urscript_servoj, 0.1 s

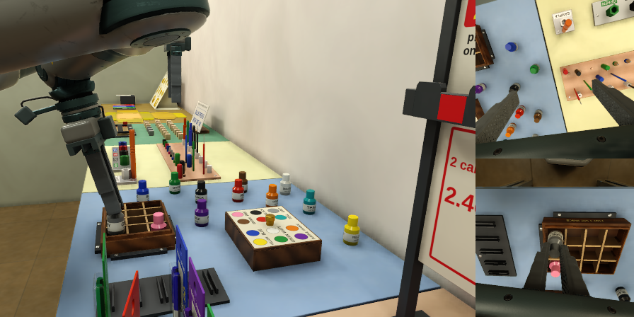R joints 106 16 -99 137 -95 84 -55, 413 -28 93, 26 -2 -97, 7 100 -1, 18. L joints 115 55 -91 103 -72 105 -130, 554 346 259, 0 0 -100, 0 100 0, 128. Torso joints 614. Base. Camera 476 -702 353, 24 94 -25, 97 -24 3
servoj([1.8557, 0.2758, -1.7228, 2.3985, -1.6535, 1.4742, -0.9531]) # right
rq_move(219) # right
servoj([2.0029, 0.9588, -1.5954, 1.7900, -1.2513, 1.8322, -2.2708]) # left
rq_move(0) # left
set_torso([0.614])
set_base([0.000, 0.000, 0.0000])

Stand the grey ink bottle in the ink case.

servoj([1.8068, 0.2637, -1.7649, 2.4051, -1.7290, 1.4725, -0.9259]) # right
rq_move(255) # right
servoj([2.0031, 0.9592, -1.5953, 1.7909, -1.2510, 1.8323, -2.2702]) # left
